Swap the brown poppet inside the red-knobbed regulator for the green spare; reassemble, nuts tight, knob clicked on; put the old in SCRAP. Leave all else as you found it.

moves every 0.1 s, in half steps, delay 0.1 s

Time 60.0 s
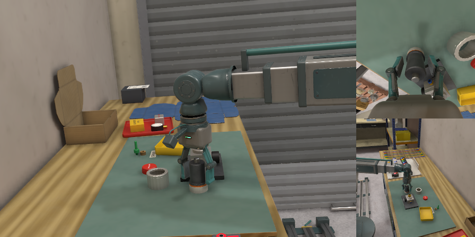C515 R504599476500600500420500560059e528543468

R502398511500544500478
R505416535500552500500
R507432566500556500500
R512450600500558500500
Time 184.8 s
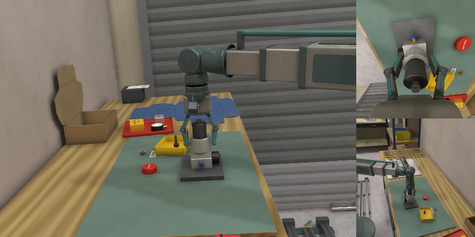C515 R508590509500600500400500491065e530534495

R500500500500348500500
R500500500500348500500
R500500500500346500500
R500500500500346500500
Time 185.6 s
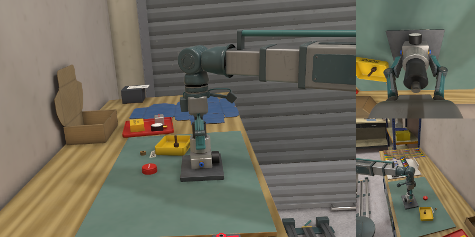C515 R508590509500600500508500400065e529534496

R500500500500348500500
R500500500500348500500
R500500500500348500500
R500500500500346500500
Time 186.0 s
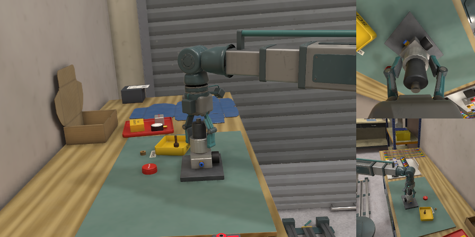C515 R508590509500600500585500448065e529534495

R500500500500346500500
R500500500500354500500
R500500500500394500500
R500500500500438500500
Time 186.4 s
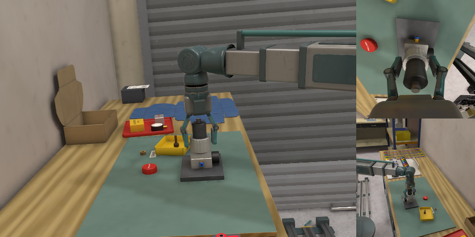C515 R508590509500600500598500518065e529534496

hold
hold
hold
hold
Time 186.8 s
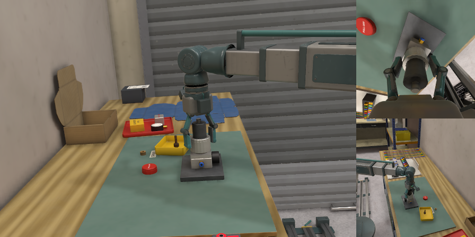C515 R508590509500600500590500544065e529534496

R500500500500500500480
hold
hold
hold
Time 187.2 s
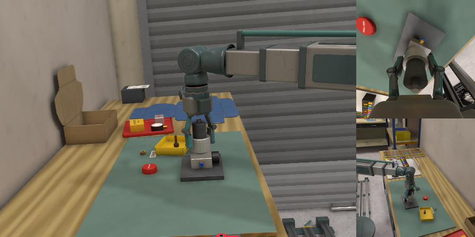C515 R508590509500600500590500544057e529534496

hold
hold
R500500500500526500500
R500500500500570500500
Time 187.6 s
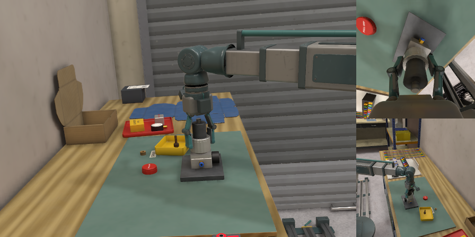C515 R508590509500600500591500542056e529534496

R500500500500612500500
R500500500500638500500
R500500500500648500500
R500500500500652500500
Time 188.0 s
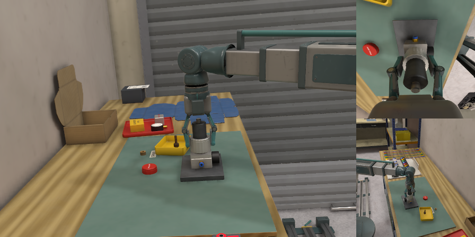C515 R508590509500600500599500488056e529534496

R500500500500654500500
R500500500500654500500
R500500500500638500500
R500500500500608500500
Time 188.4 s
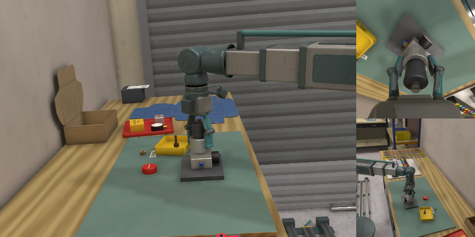C515 R508590509500600500558500418056e529534496

R500500500500578500500
R500500500500560500500
R500500500500554500500
R500500500500552500500
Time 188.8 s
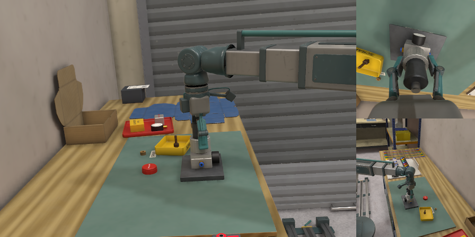C515 R508590509500600500512500401056e529534496

R500500500500568500500
R500500500500596500500
R500500500500626500500
R500500500500642500500
